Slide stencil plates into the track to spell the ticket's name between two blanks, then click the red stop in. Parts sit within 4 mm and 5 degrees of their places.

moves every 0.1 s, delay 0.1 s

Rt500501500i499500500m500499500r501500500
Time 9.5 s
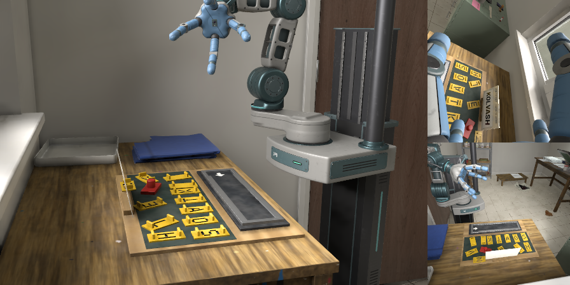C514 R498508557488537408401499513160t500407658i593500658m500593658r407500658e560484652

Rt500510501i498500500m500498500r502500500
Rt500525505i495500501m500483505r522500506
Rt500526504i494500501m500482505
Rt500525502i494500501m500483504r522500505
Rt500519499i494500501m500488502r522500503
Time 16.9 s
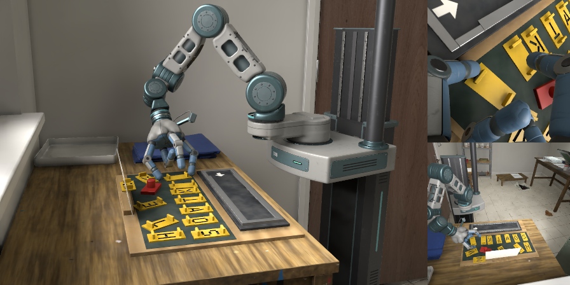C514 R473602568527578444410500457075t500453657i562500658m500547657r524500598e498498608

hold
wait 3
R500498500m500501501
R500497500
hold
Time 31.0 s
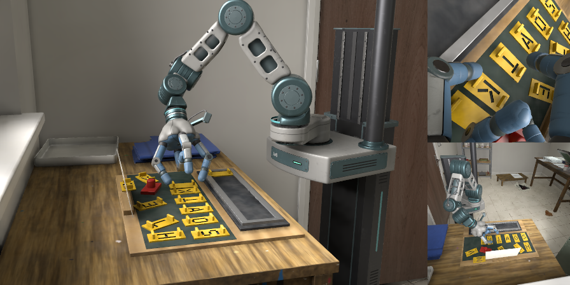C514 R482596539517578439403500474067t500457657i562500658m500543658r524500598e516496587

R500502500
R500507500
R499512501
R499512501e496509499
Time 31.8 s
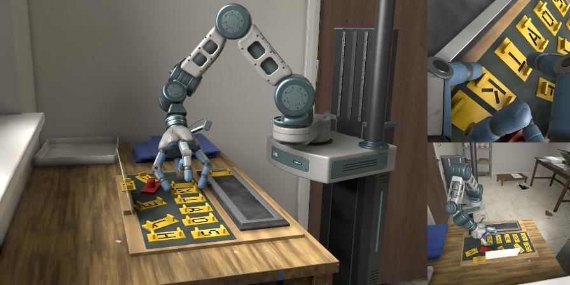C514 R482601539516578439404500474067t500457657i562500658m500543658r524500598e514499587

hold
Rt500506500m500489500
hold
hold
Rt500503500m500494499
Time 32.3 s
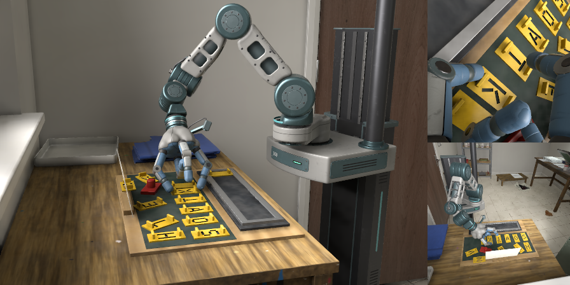C514 R482601539516578440403500474057t500461657i562500658m500537658r524500598e514499587

Rt500504500m500492498
Rt500506500m500489498
Rt500508499m500486496
Rt500509498m500484495
Rt500510497m500482494
Rt500511496m500481493
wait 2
R500494500
R500488501
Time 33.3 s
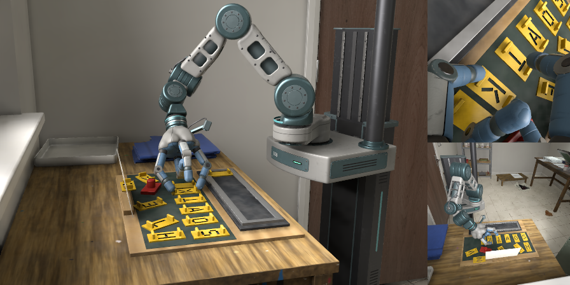C514 R482601539516578440403500474053t500462658i562500658m500535658r524500598e514499587

R502482505
R504479510
R509483521
R515491533
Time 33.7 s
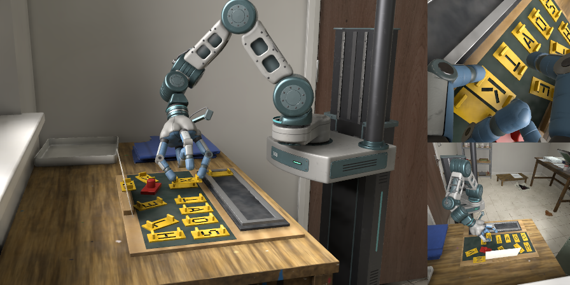C514 R483593542516578440403500474053t500462658i562500658m500535658r524500598e518495588

R520496544
R523499550
R524501552
R524502551
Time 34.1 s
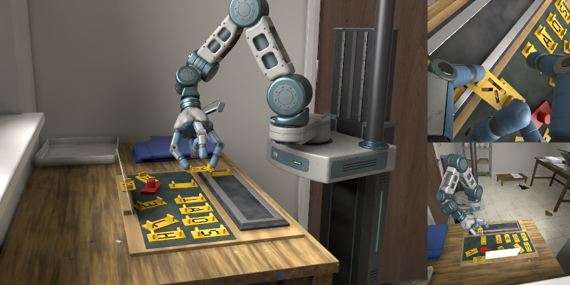C514 R492592561516578439403499474053t500462658i562500658m500535658r524500598e525491595

R521504545
R517505538
R512506526
R508506516
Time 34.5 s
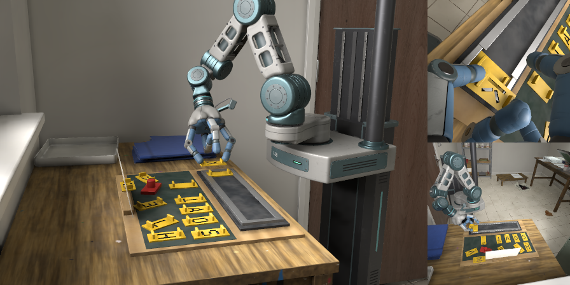C514 R500593579515578439403499474053t500462658i562500658m500535658r524500598e529489602

R504507505
R503508497
R503506491
R503503488
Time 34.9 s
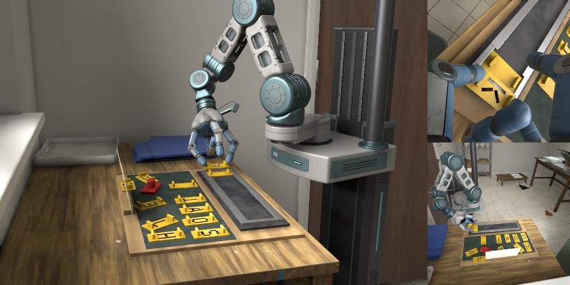C514 R502597580516578439403500474053t500462658i562500658m500535658r524500598e529489604

R503501486
R504501484
R505500483
R505499483
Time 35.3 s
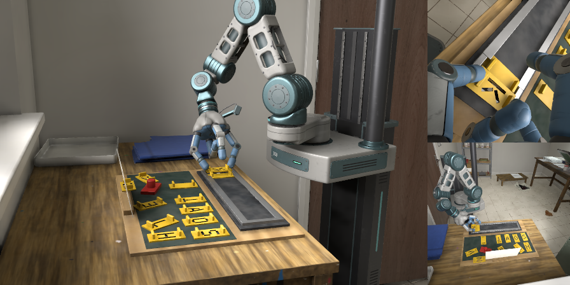C514 R503597574516578440404500474053t500462658i562500658m500535658r524500598e529489601

R504499486e506501492
R503500489e507504493
hold
R500500500
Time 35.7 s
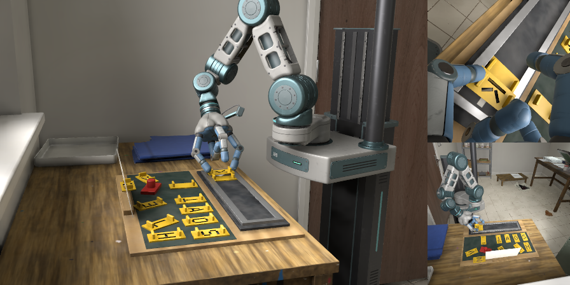C514 R505597568516578440404500474053t500462658i562500658m500535658r524500598e532489598

R498500507
R497500510
R498500508
hold
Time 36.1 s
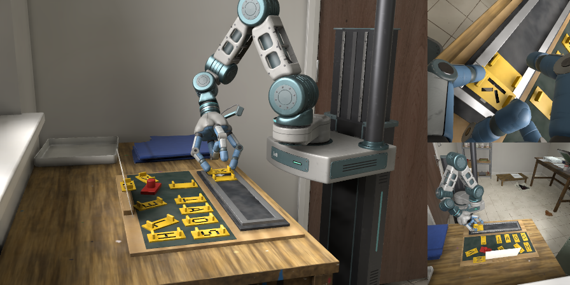C514 R504597571516578440403500474053t500462658i562500658m500535658r524500598e532490599

hold
hold
R499501500
R499502500
R500503500
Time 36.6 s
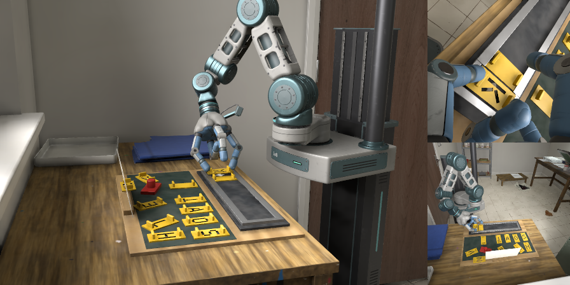C514 R504597571516578440403500474053t500462658i562500658m500535658r524500598e531490599

R500503500
hold
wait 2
Rt500492500m500511500
Rt500489500m500512500
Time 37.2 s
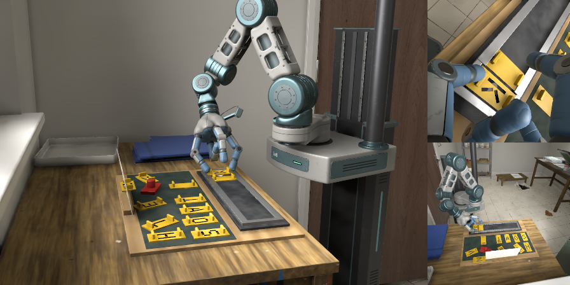C514 R504598571516578440403500474053t500462658i562500658m500534658r524500598e531490600

Rt500486500m500512500
Rt500495500m500508500
Rt500503500m500500499
Rt500507500
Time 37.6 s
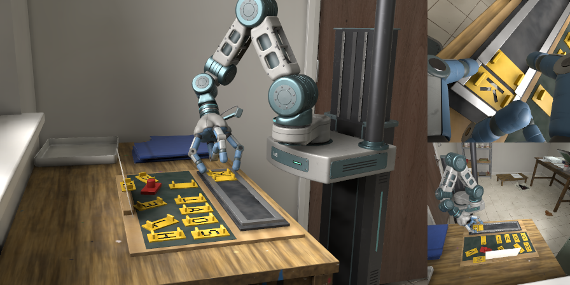C514 R504598571516578440403500474077t500450658i562500658m500546658r524500598e531490600

Rm500497500
Rm500498500
hold
hold
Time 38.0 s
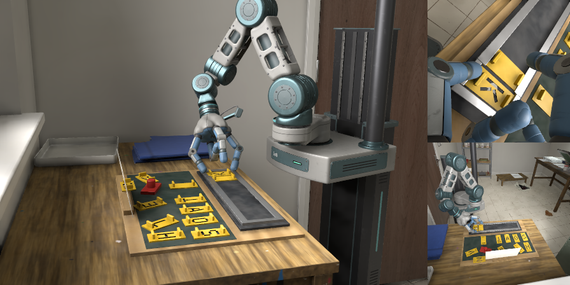C514 R504598571516578440403500474068t500456658i562500658m500544658r524500598e531490600

R500496500
R500492499
R499489495
R498487488
R496490474500499500500
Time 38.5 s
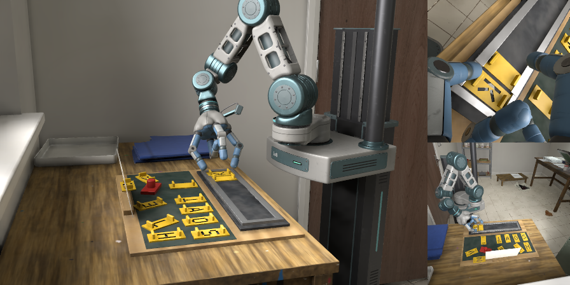C514 R504595570516578440403500474068t500456658i562500658m500544658r524500598e532489598

R495494459
R493498446500499500500
R492499438
R492500435499499500500
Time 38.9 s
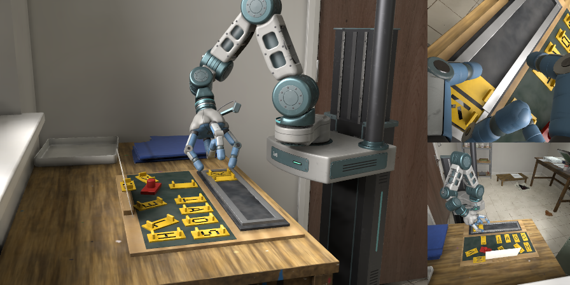C514 R501592555517578440404500473068t500456658i562500658m500544658r524500598e533489591

R491500434
R491500435499499501500
R491500435499499501500
R492501435
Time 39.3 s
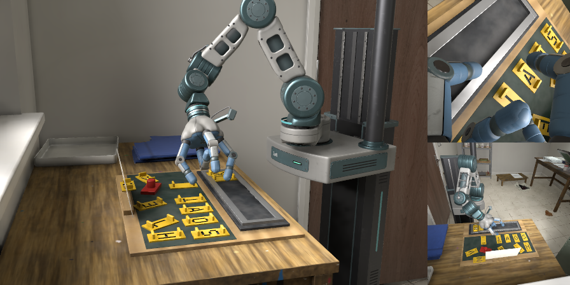C514 R498593527519578441404501471068t500456658i562500658m500544658r524500598e529492580

R491502436499499500500
R492505443e492518471
R493508453499500501500
R496508468
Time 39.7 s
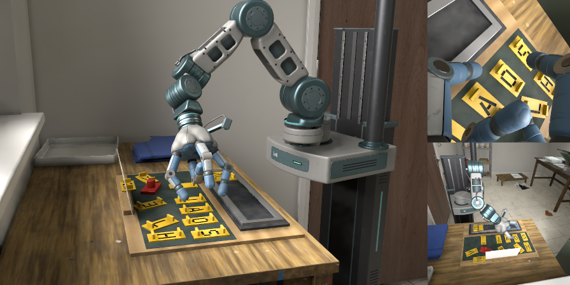C514 R494593501520578441405501469068t500456658i562500658m500544658r524500598e524498567

R496507481499500501500
R498504492
R499501497
hold
